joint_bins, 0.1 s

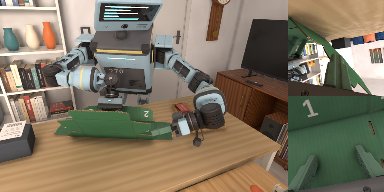R joints 113 12 -91 106 42 -89 89, 537 30 18, 60 6 -80, 10 -99 0, 70. L joints 103 40 -59 50 134 -80 74, 668 251 96, 9 -92 -38, 93 -5 36, 0. Torso joints 301. Base. Camera 1199 280 494, -89 -12 -43, -14 99 2

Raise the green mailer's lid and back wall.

128 128 128 128 128 128 128 161 129 126 130 125 119 123 96 0 128 128 128 128
